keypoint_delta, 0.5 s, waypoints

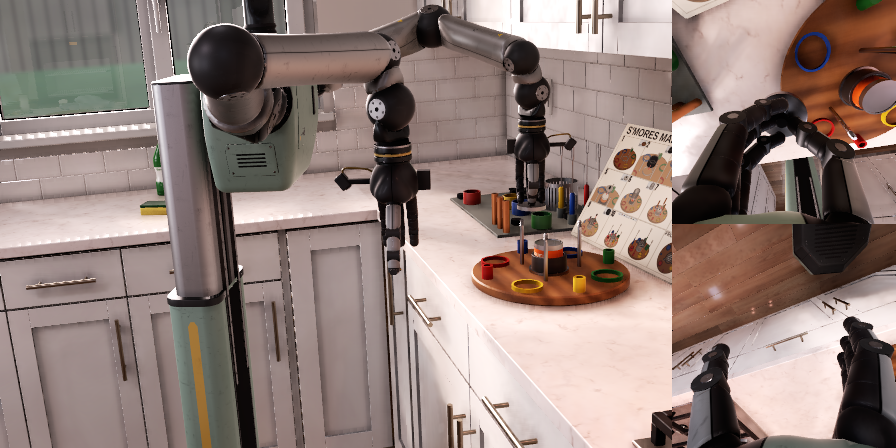R 74 380 1249, 0 100 0, 15 0 99, 126, tips 0 -75 145, 23 74 147, 0 74 147, -23 74 147. L 409 428 1748, -1 100 0, -14 0 -99, 11, tips 0 13 144, 23 -5 145, 0 -16 147, -23 -4 145. Base. Camera 573, -2 26 97, 100 7 0

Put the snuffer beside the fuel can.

R500500500t500500500i500500500m500500500r500500500 L502521367497500512503500488t500496499i500499500m500507498r500499500 B500500500
